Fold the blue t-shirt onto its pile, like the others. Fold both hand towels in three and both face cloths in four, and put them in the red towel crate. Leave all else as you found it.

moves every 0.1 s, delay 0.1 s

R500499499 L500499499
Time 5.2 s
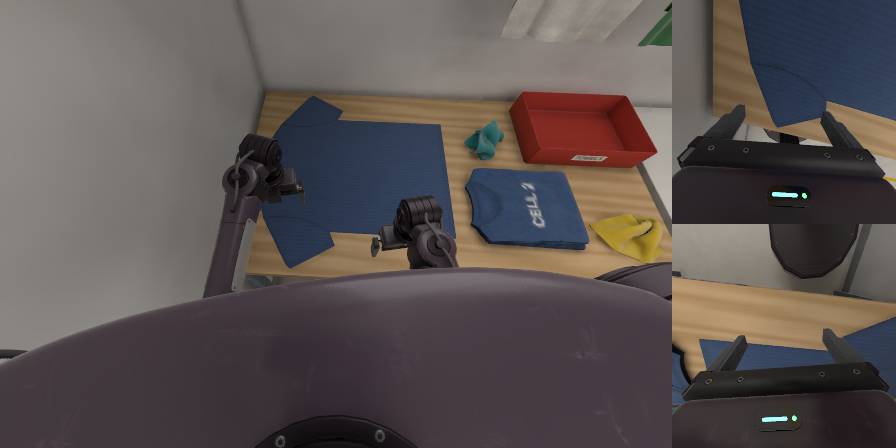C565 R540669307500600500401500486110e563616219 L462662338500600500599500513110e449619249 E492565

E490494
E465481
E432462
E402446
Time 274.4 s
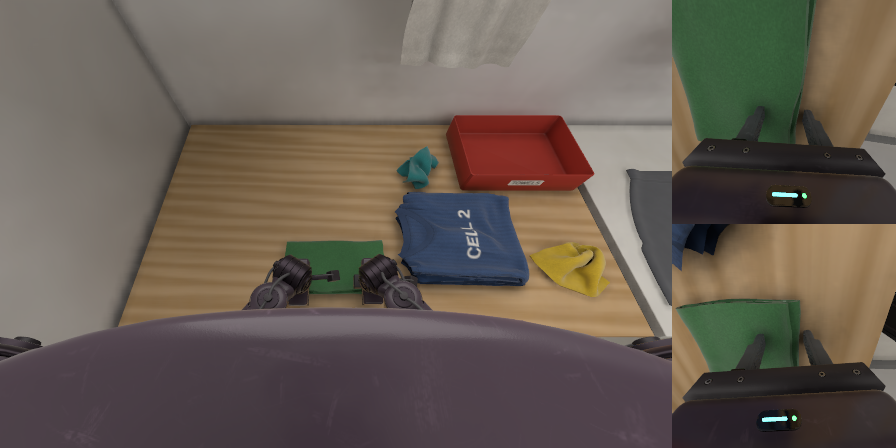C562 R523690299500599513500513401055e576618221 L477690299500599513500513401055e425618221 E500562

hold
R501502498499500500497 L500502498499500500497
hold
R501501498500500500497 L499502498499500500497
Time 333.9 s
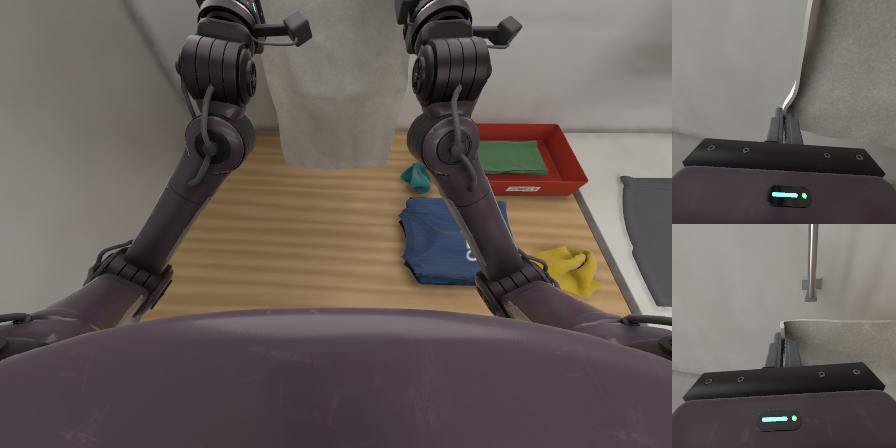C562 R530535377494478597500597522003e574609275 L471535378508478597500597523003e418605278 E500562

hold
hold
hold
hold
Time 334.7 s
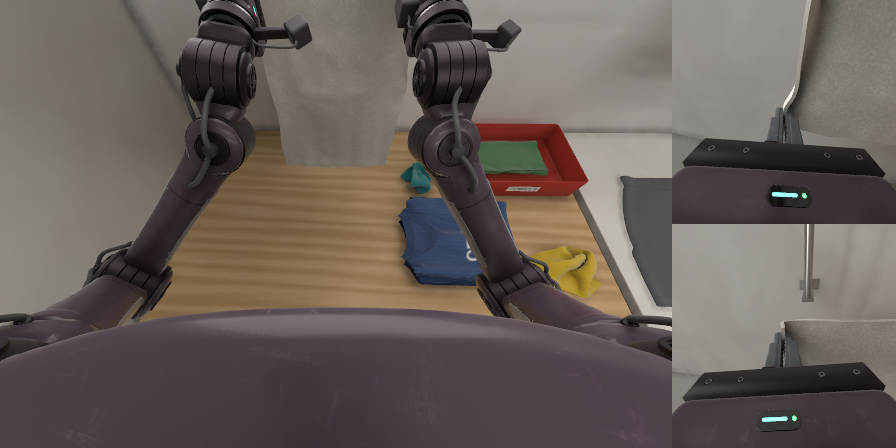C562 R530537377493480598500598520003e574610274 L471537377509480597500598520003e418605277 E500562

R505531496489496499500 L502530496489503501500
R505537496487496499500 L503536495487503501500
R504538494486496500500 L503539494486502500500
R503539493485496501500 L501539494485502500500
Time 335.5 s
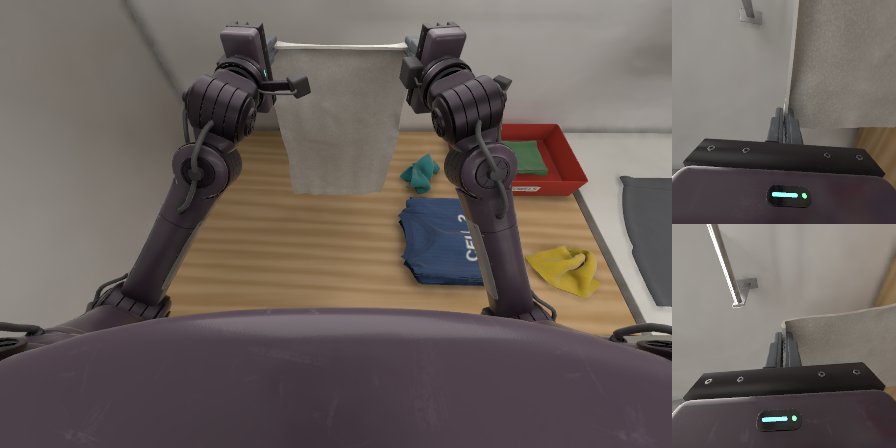C562 R533567373484517597500598482003e574617259 L473567374515518597500598482003e418612265 E500562

R500535476485500500500 L500534476486500500500
R500533471486500500500 L500533471486500500500
R500533469486500500500 L500533469486500500500
R500532469487500500500 L500533469487500500500
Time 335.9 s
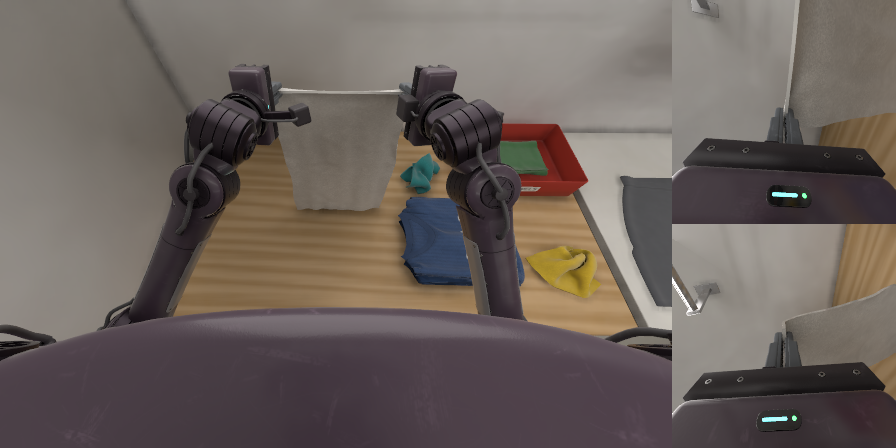C562 R533583364484538591500592461003e569620249 L472583364515538591500592461003e421617255 E500562

R499532470487500500500 L500532471487499500500
R499532471487501500500 L499532471487499501500
R500532472488501499500 L500532471488499501500
R500531471489501499500 L500532470489499501500
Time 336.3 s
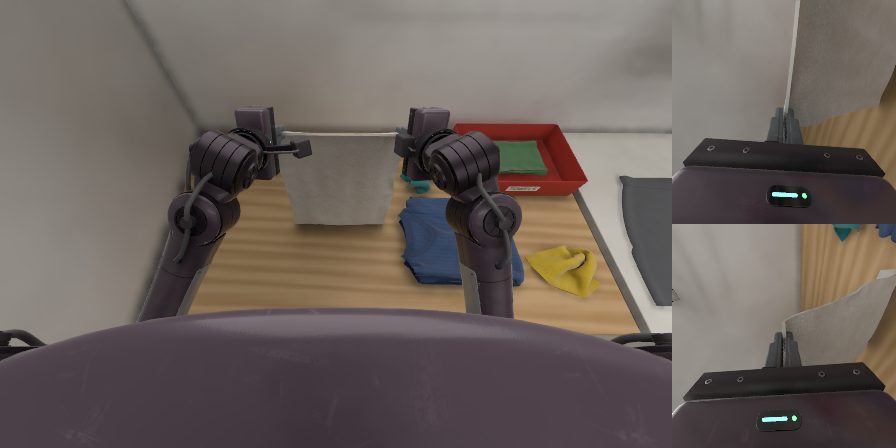C562 R533598351484555582499583444003e563622238 L472598352514555582500583444003e423619245 E500562

R500531469489501499500 L500531469489499501500
R500531468489501499500 L500531469489499501500
R500531469489502499500 L501530469489499501500
R500530470489502498500 L500530469489499501500
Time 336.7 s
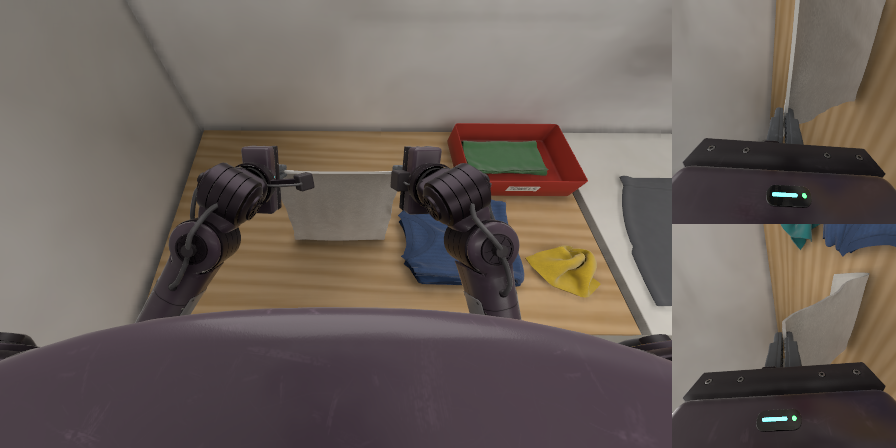C562 R533612338486568572499572431003e568621226 L472612339512568572499573431003e417617236 E500562

R500531469489501498500 L500531469489499502500
R500531469489501499500 L501531469489499502500
R499530469489501498500 L500530469489499501500
R499530469489501498500 L500530468489499501500
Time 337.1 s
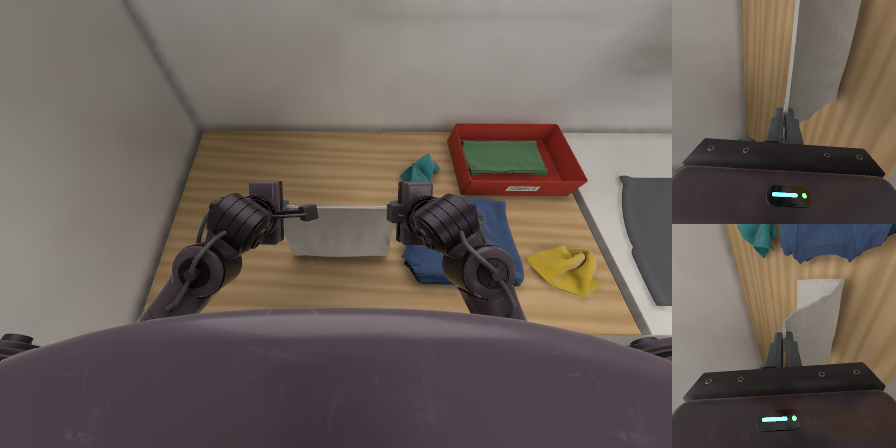C562 R532626325489579560499560420003e577617218 L472626326510579560499560420003e410614229 E500562

R500530468489501498500 L500530468489499502500
R500530468489501498500 L500530469489499502500
R499530469489501498500 L500530469489499502500
R499531468489501498500 L500530469489499502500
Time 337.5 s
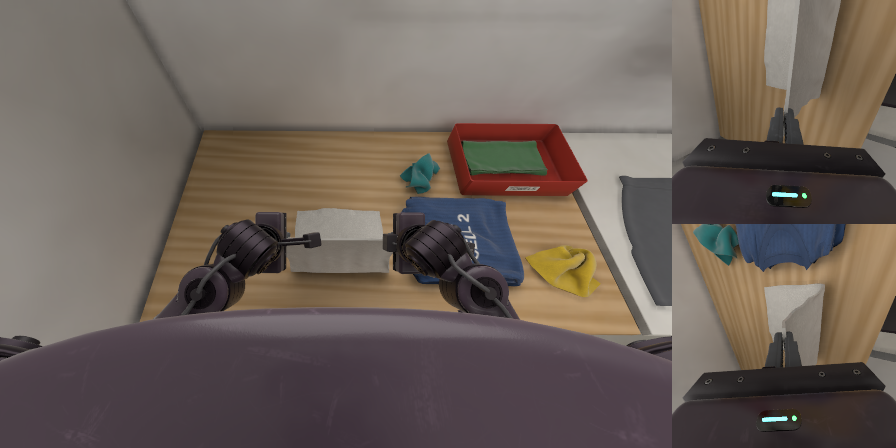C562 R532639312493588546499546411003e585612213 L472640312507588546499546411003e407611223 E500562

R500530468489501498500 L500530468489500502500
R500529468489501498500 L500530468490500502500
R499529468490501498500 L500529469490499502500
R499527471491501497500 L500527471490499502500
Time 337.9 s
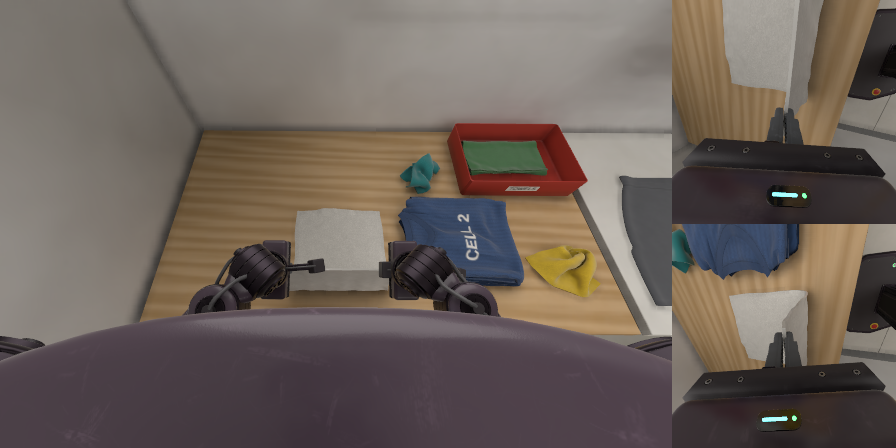C562 R532653298496595531499531405003e589609209 L471653299504595532499532405003e405609218 E500562

R500523476492500498500 L500522475492499502500
R500518480493500499500 L501517480494500501500
R499511485495500499500 L500512486496500501500
R500506491 L500507491497500501500
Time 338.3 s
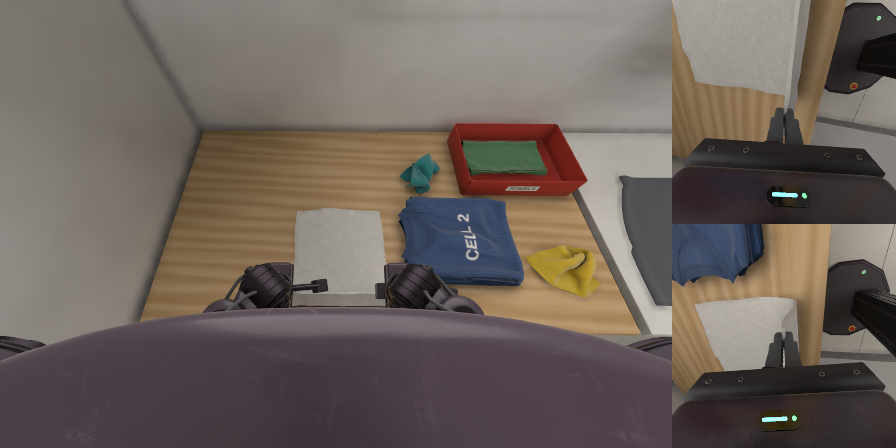C562 R532664287499598520499519402003e591607208 L471664288501598520499520402003e406608215 E500562

R500503496 L499503496
R500501498499500500500
hold
L500499499
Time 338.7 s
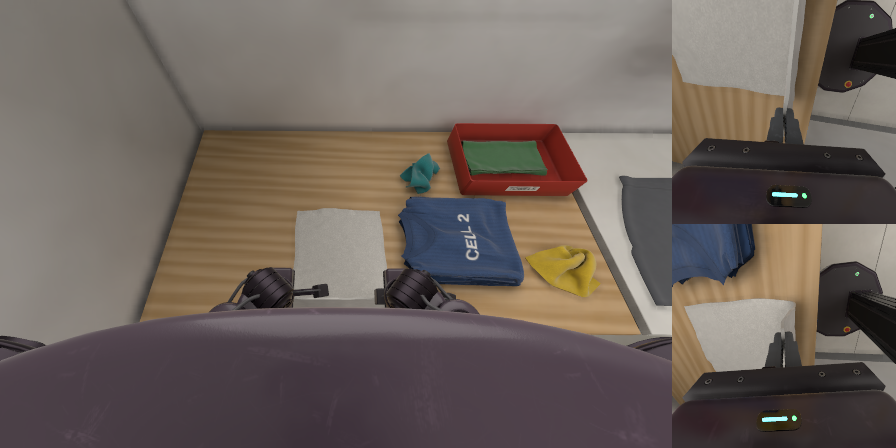C562 R532665285500599517499517401003e591607208 L471666286500598517499517402003e406608214 E500562

hold
hold
hold
hold
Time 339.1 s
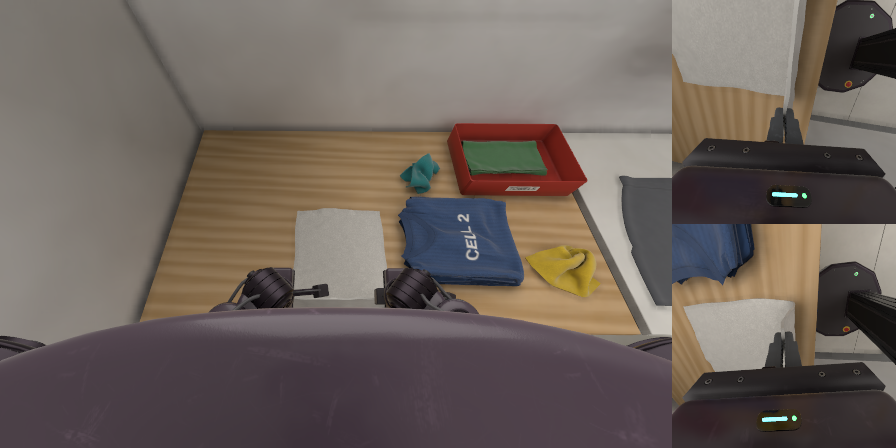C562 R532665285500599517499517401003e591607208 L471666286500598517499517402003e406608214 E500562

R500501502499500500500 L501501502499500500500
R501503506497500500500 L501503505497500500500
R502507510494500500500 L500507510494500500500
R503510515492500499500 L501510515492500500500
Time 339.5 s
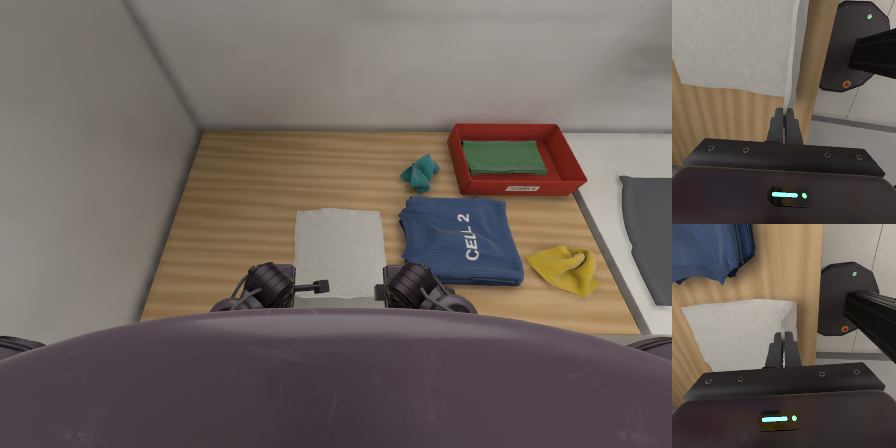C562 R532667287500599514499514401003e585609206 L472667288500599514499514401003e410610213 E500562

R503513519490501499500 L502513519490500500500
R503516521489500500500 L502516522489500501500e542518519
R503518521489500500500 L502518521489499501500e535515525
R503519520490500500500 L501519520490500500500e530511527
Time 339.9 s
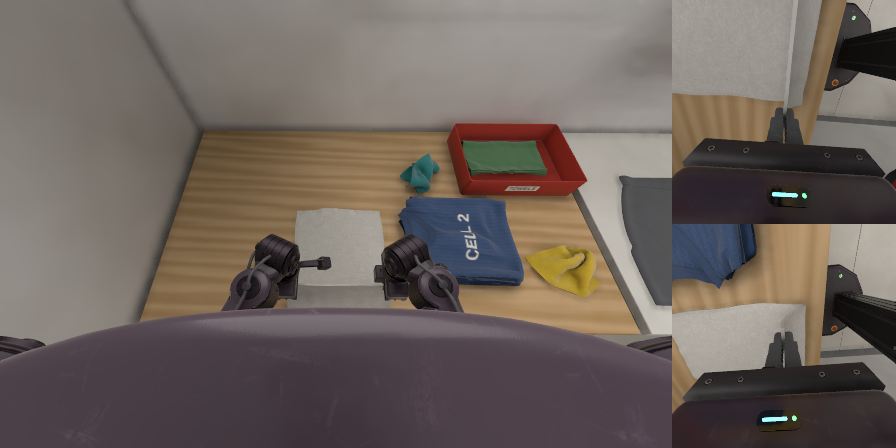C562 R533673296499600498499498400003e563617210 L473673297500600498499498400003e431618215 E500562

R502520519491500500500 L501520519490500500500
R502520517491500499500 L501520518491500500500
R502520518491500499500 L501520518491500500500
R502520519491500500500 L501519518491500500500
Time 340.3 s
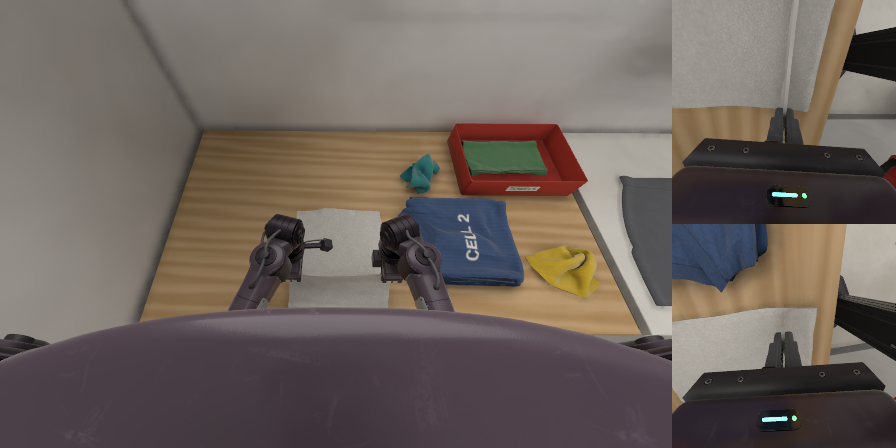C562 R534683304500599483499483401003e554621224 L473683305500599483499483401003e443622227 E500562

R500519519491500500500 L500519519492500501500
R500519519492500500500 L500519520492500501500
R500519519493500500500 L500519520492500500500
R501518519493500500500 L500519519493500500500
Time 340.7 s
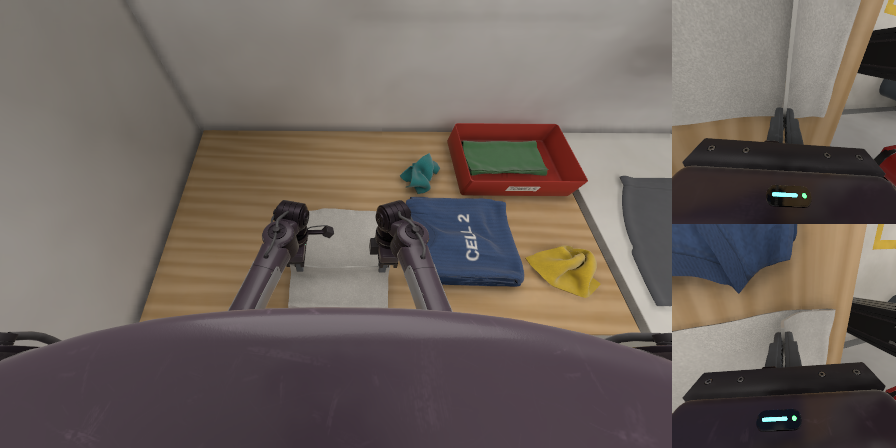C562 R534692313499595470499470405003e550622240 L474692314499595470499470405003e450622242 E500562

R501516518493500500500 L499517517494500500500
R500514515494500500500 L500513514495500500500
R500509510497500500500 L500509510496500500500
R500504505499500500500 L500505505498500500500
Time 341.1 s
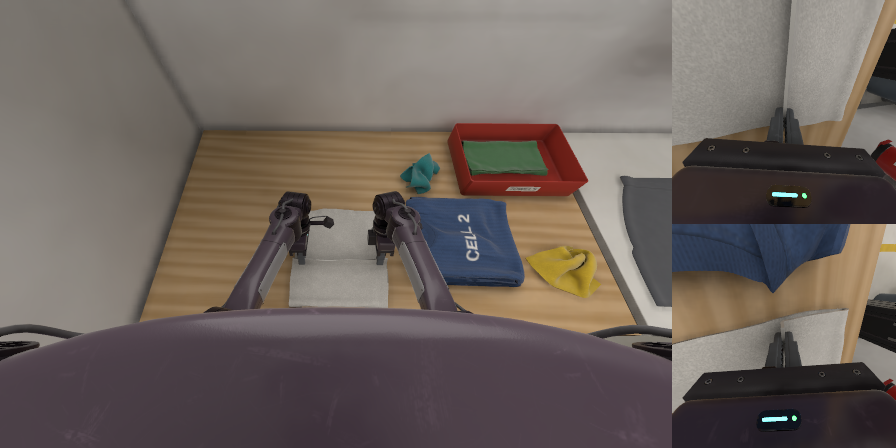C562 R535699320499592460499460408003e549619256 L474699321500592461499461408003e454619257 E500562

R500501501499500500500 L499501501
hold
hold
hold
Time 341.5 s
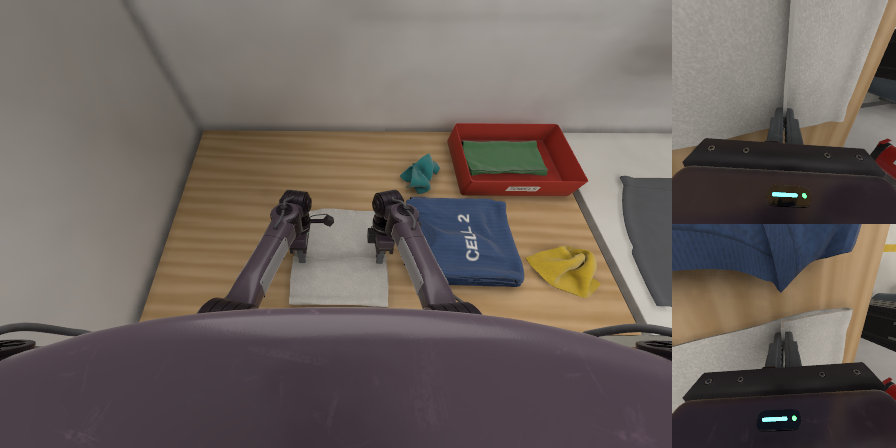C562 R535700322499591459499459409003e549618260 L474700322500592460499460408003e455618261 E500562

hold
hold
R500500499
hold
hold
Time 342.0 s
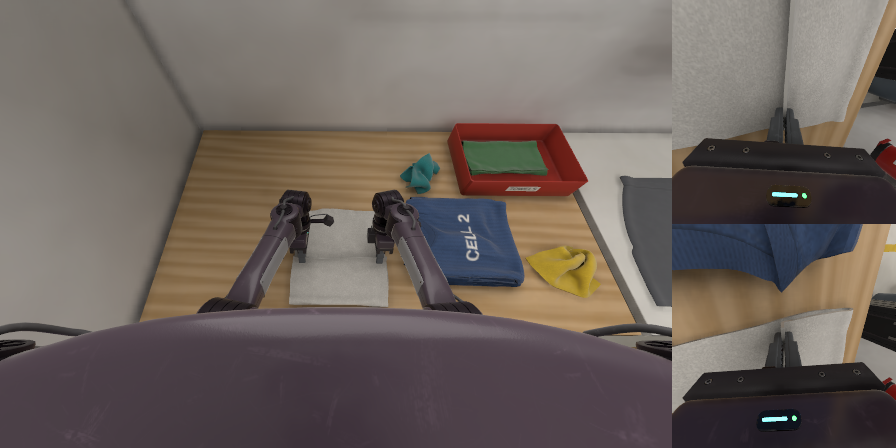C562 R534700322499591459499459409003e549618260 L474700322500591460499460409003e454618261 E500562

hold
R501499500500500500515 L500499499500500500515
R500498500
R500497499 L499498499
L499497500
R500498499
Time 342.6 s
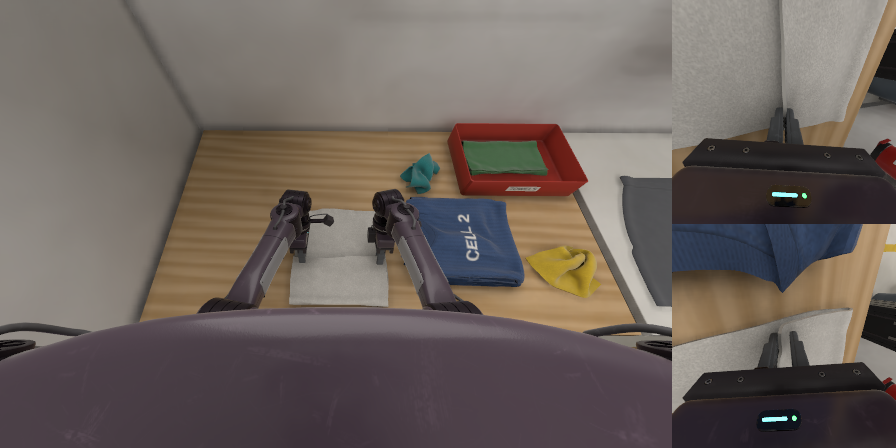C562 R535699322499591459499459409018e549618260 L474700322500592460499460408006e454618261 E500562

L500498499
hold
hold
hold
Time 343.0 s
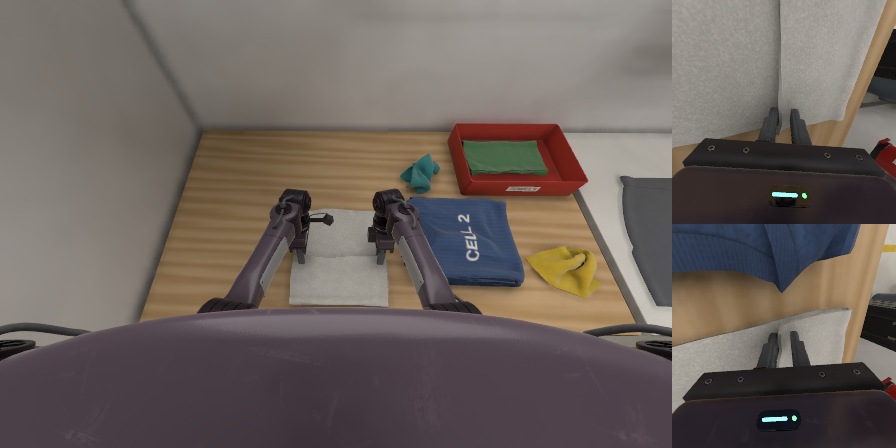C562 R535699322499591459499459409018e549618260 L474699323500591460499460409018e454618261 E500562

R500498502502500499500 L500499502501500500500
R500498506504500499500 L500499506503500500500
R500499511506500500500 L500498512507500500500
R500497517509500500500 L500497517509500500500
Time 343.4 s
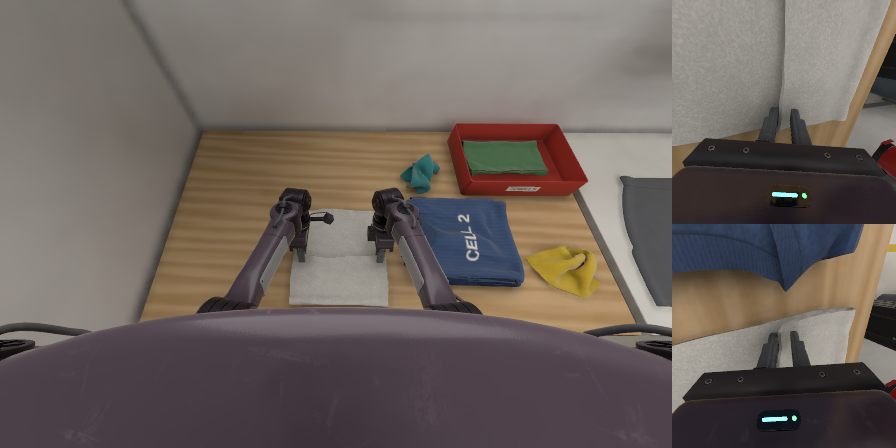C562 R535699324500593463499463407018e549618260 L474699325500593463499463407018e454618262 E500562

R500493521511500500500 L500493520511500500500
R500490522512500500500 L500489522512500500500
R500488522510500500500 L500488522510500500500
R500487523508500500500 L500488523508500500500
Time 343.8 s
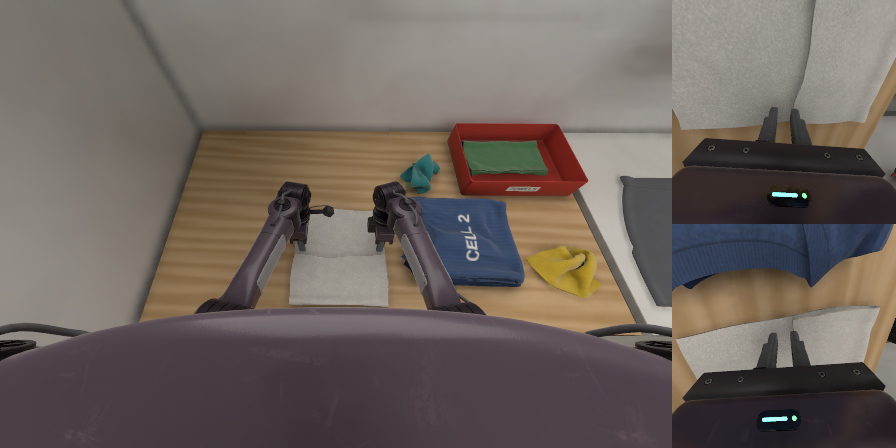C562 R535696334500598478499478402018e551619259 L474696334500598478499478402018e453618261 E500562

R500488524507500500500 L500488524507500500500
R500489523506500500500 L501489523506500500500
R499489523505500500500 L501489523505500500500
R499489523505500500500 L501488523505500500500
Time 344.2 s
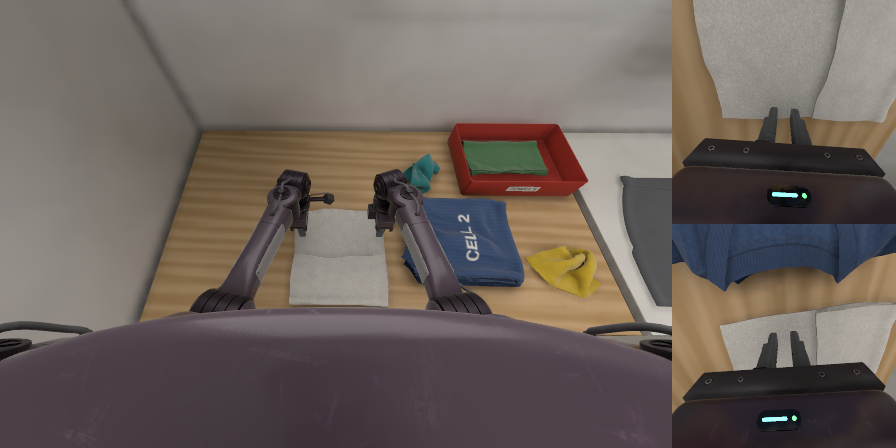C562 R535691344500599488499488401018e552617263 L474691345500599488499488401018e452617264 E500562

R499488523505500500500 L502488523505500500500
R498488522504500500500 L502489522504500500500
R498489521 L502489521
R498491518501500500500 L501491518501500500500
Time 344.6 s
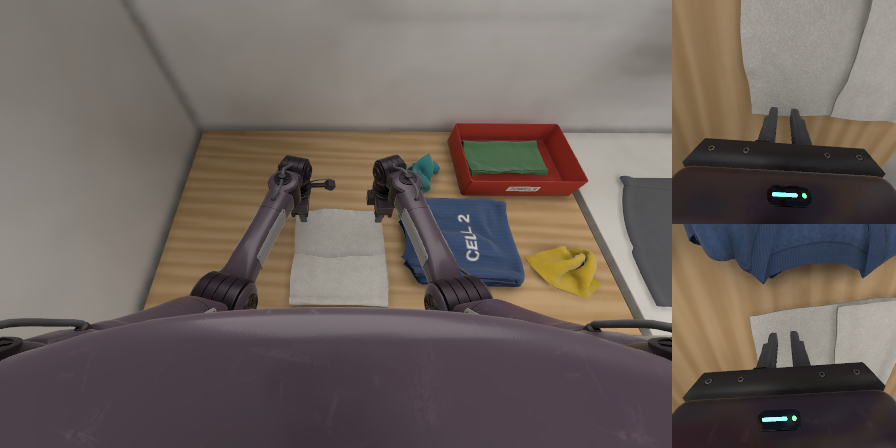C562 R534686355500600494499494400018e552615270 L475686356500600494499494400018e453614271 E500562

R499493513 L501493513
R499496507 L501495507
R499497502 L500497502
L500498499
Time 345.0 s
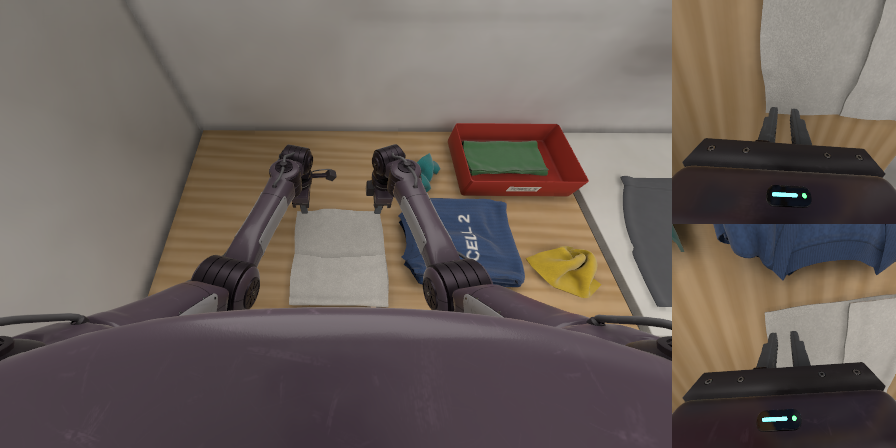C562 R534684360500600494499494400018e551611275 L475684361500600494499494400018e454610277 E500562

hold
hold
R500500499 L500500499
R500504499e498504502 L500504499e502503503
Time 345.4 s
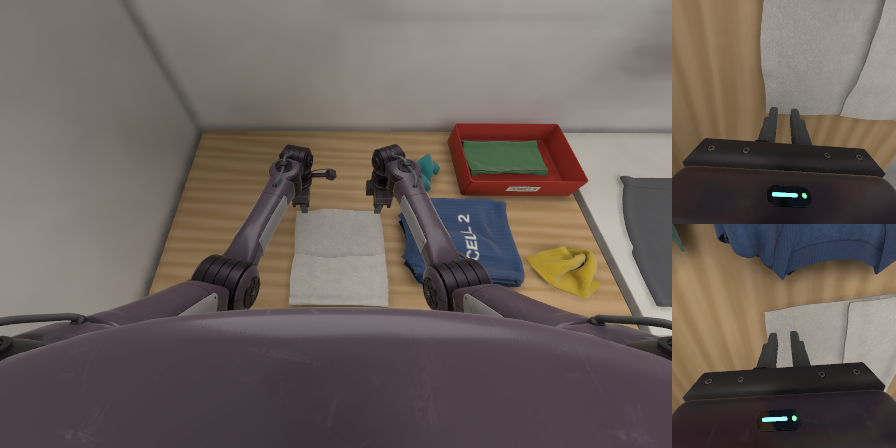C562 R534684360500600494499494400018e551611276 L476684361500600494499494400018e454610277 E500562

R500512499e498513501 L500512499e502512502
R500519498e499519502 L499519498e501519502
R500522499e500520503 L499522499e500520503
R500522499e500519503 L500522499e500519503
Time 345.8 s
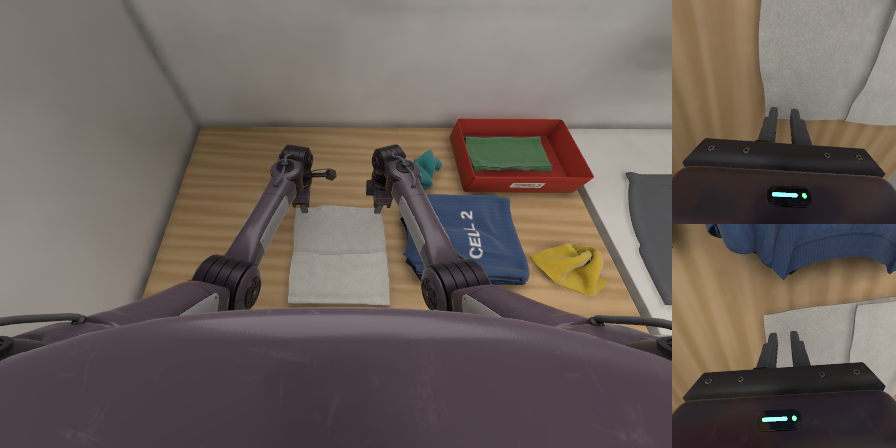C562 R534684360500600494499494400018e550610276 L475684361500600494499494400018e454609277 E500562

R500518499e500518503 L500518499e500518502
R500510499e500511503 L500510498e500512502
Re500502503 L499503498e501502503
Le501496504
